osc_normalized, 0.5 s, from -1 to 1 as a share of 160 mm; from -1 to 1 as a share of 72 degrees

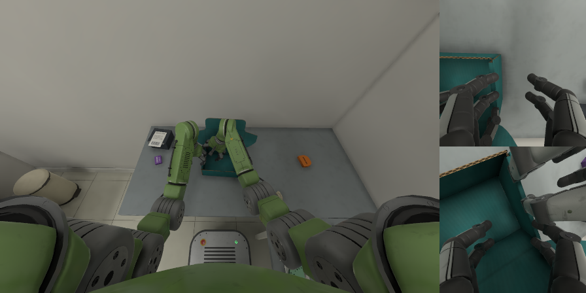R 556 48 78, 8 33 -94, 44 84 33, 67, tips 18 -43 147, 18 40 146, -18 41 147, -18 -43 147. L 500 131 94, 3 -1 -100, 7 100 -1, 48, tips 18 32 147, 18 -32 146, -18 -32 147, -18 32 146. Base. Head 0 55. Camera 102 2 795, 57 0 -82, 0 -100 0

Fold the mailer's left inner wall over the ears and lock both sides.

[0.006, 0.026, 0.067, 0.000, 0.000, 0.000, 0.28, 0.000, 0.000, 0.000, 0.000, 0.012, 0.006, 0.000, 0.012, -0.001, 0.000, 0.000, 0.000, 0.000, 0.003, -0.082, 0.003, 0.000, 0.000, 0.22, 0.000, 0.000, 0.000, 0.000, -0.006, 0.003, 0.000, 0.000, 0.000, 0.000, 0.000, 0.000, 0.000, 0.000, 0.000, 0.000, 0.000]
